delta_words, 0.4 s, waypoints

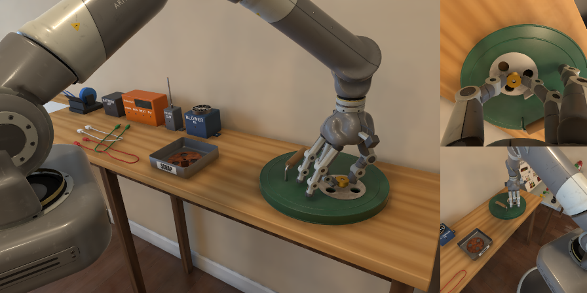R 264 443 684, 0 100 0, -99 0 -14, 26, tips 0 -26 176, 30 95 177, 0 24 178, -30 94 177. Camera 1379, -3 44 90, 100 8 0

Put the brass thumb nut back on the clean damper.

R away 1 ccw 21 open 9t500496500i500500500m500504500r500500500
